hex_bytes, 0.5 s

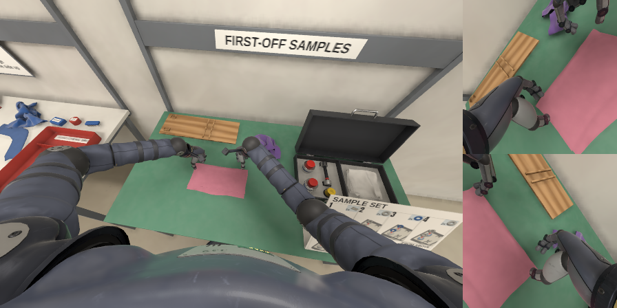R 52 716 402, 4 96 -28, -19 28 94, 40, tips 15 19 124, 24 74 125, 7 74 125, -10 40 66, -22 39 59. L -171 720 401, -10 97 -21, -47 -24 -85, 40, tips 15 -19 124, 24 -74 125, 7 -74 125, -10 -40 66, -21 -39 59. Base. Head 6 57. Camera 1636, 0 84 54, 100 0 0

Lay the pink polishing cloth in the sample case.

8D88427A270F6F54929598008008008008008008008008008008008008008008009128DC7E4939745B8293C800800800800800800800800800800800800800800800800800800800800
